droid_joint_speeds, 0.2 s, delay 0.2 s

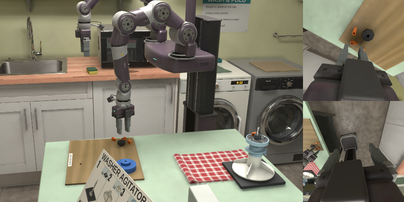R joints -3 19 21 95 0 44 3, 459 -167 356, 0 0 -100, 0 -100 0, 94. L joints 5 53 40 93 -1 -6 104, 352 215 59, 0 0 -100, 95 31 0, 33. Torso joints 937. Base. Camera 734 1714 761, -31 -89 -34, -95 32 2

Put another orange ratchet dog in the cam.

[0.00, 0.00, 0.00, 0.00, 0.00, 0.00, 0.00, 0.00, 0.03, 0.01, 0.01, -0.01, 0.00, -0.01, -0.03, 0.65, 0.000, 0.000, 0.000, 0.00]
